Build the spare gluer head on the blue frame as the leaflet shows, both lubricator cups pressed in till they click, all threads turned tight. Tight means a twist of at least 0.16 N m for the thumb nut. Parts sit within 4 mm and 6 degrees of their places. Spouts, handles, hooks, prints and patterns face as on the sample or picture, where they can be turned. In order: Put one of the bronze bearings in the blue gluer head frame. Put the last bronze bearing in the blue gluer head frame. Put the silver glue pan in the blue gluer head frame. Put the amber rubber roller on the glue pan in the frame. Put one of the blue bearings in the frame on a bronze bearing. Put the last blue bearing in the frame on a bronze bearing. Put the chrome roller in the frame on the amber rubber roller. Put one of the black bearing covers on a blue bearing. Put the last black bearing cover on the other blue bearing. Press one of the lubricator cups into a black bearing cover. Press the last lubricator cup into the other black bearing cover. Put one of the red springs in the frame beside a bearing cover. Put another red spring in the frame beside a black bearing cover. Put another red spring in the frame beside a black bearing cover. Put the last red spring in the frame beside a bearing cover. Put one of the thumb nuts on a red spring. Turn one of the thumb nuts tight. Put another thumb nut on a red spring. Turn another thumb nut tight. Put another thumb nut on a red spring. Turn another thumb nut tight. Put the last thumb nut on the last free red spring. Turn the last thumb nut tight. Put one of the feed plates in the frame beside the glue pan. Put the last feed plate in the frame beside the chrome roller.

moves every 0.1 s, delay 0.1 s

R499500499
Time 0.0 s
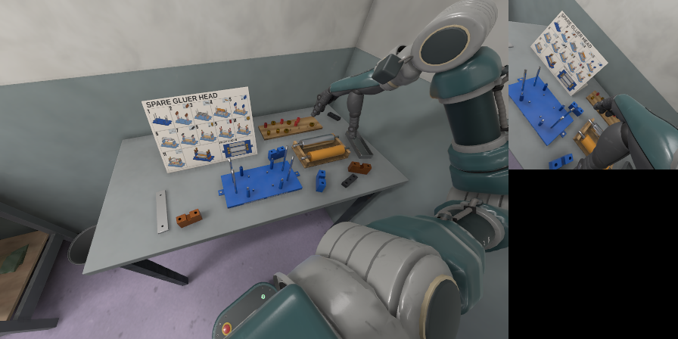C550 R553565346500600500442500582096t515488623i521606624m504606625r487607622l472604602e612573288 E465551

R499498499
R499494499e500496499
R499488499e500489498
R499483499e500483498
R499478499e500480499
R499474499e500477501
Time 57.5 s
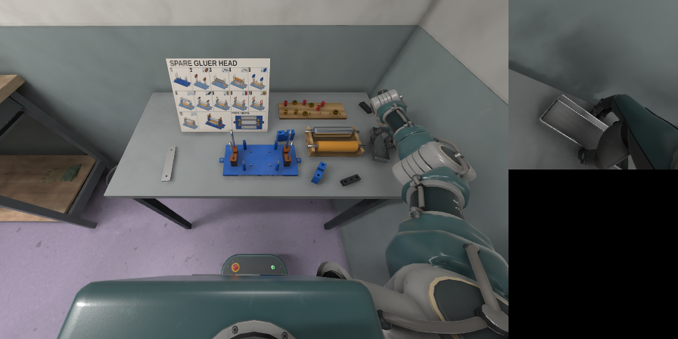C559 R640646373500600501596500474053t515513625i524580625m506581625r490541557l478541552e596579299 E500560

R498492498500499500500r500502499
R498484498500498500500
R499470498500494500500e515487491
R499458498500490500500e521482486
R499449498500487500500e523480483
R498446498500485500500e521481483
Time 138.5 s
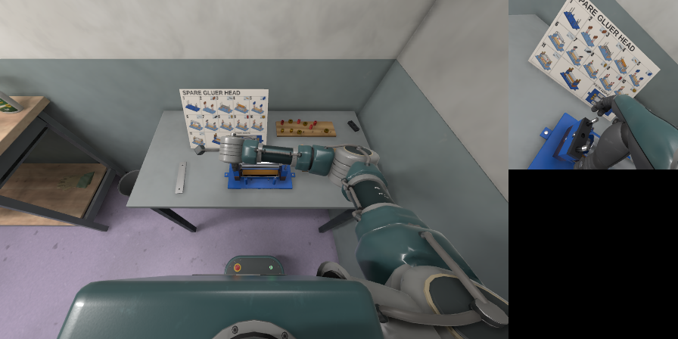C559 R483643352500600500498500600089t515495625i524599625m506599625r490540566l479539560e565592310 E500560

R535477503500497498500
R545487504500497498500
R549494505500497498500e543487485
R550498505500497498500e542486482
R550501505500497497500e540487479
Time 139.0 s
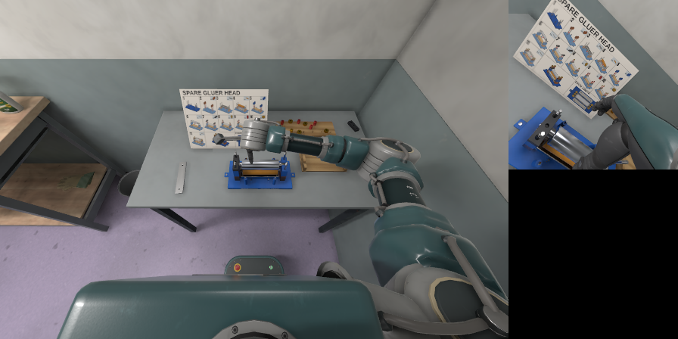C559 R501633354503600501494499600092t515493624i524600625m506600625r490540566l479539560e582584307 E500560

R550501505500497497500e538488477
R549501505500497498500e537487475
R550501505500497498500e534487474
R550501505500497498500e531486473
R550501505500497498500e528486473
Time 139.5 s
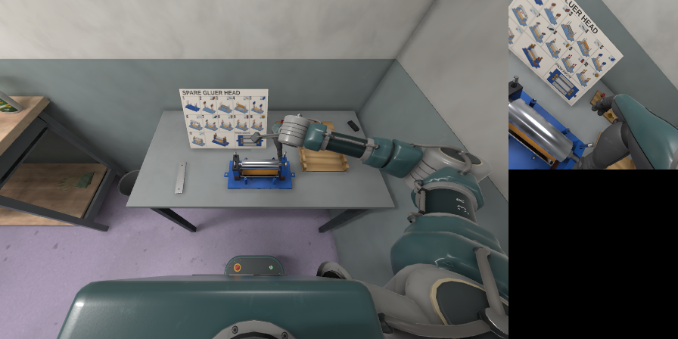C559 R531633358507600501487500599092t515493624i524600625m506600625r490540566l479539560e605575292 E500560

R550501505501497497500e525487473
R548502505501497497500e522488474
R538501504
R527500502500499499500
R513500501
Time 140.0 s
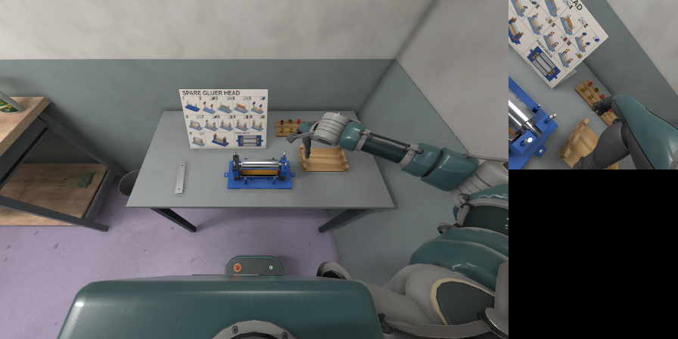C559 R553634361511599502483500599092t515493624i524600625m506600625r490540566l479539560e614571282 E500560

hold
hold
hold
hold
B505499500
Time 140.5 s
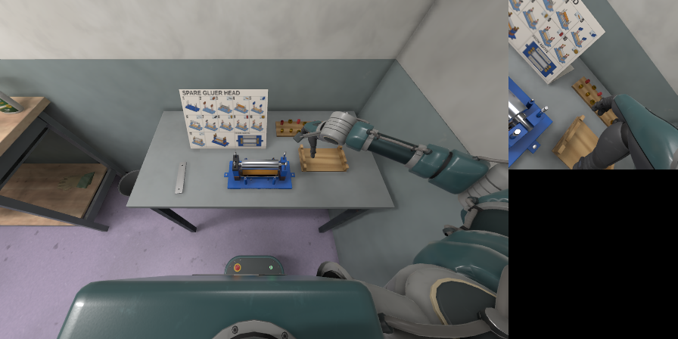C559 R556634362511599502483500598092t515493624i524600625m506600625r490540566l479539560e615570280 E500560

B513497500
R499500500 B522494500
B531492500
B538490500
B544489500
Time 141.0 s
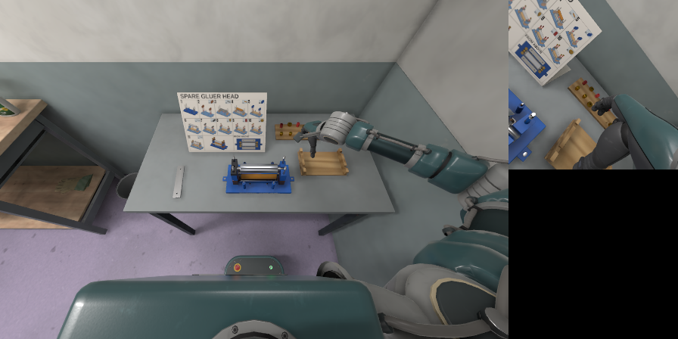C559 R557634362511599502483500598092t515493624i524600625m506600625r490540566l479539560e615570282 E500560

B548488501
B551488501
B552487500
B551487500
B549488500
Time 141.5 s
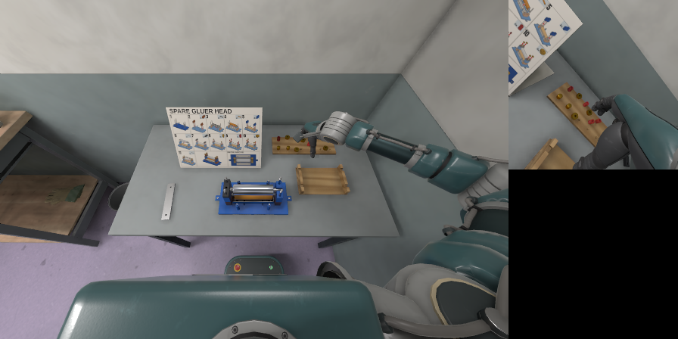C559 R556634362511599502483500598092t515493624i524600625m506600625r490540566l479539560e615570281 E500560

B545489501
B540490500
B532492500
B524494500
B516496500
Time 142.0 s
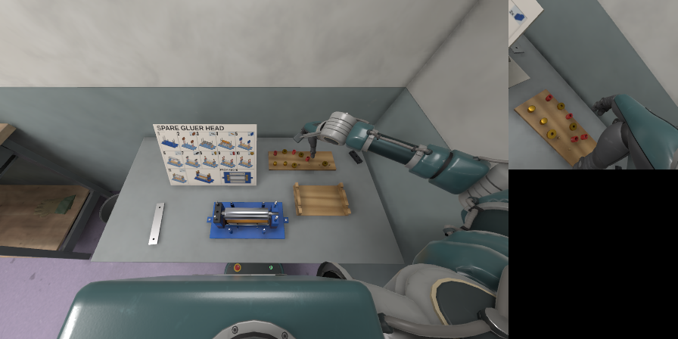C559 R556634361511599502483500599092t515493624i524600625m506600625r490540566l479539560e615570279 E500560

hold
hold
hold
hold
hold
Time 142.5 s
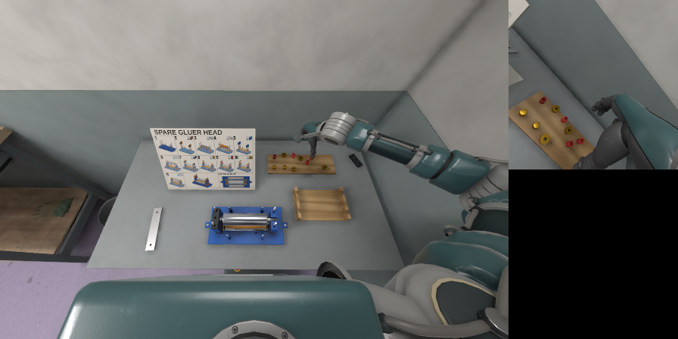C559 R556634361511599502483500599092t515493624i524600625m506600625r490540566l479539560e615570280 E500560

hold
hold
hold
hold
R509503500500499500500
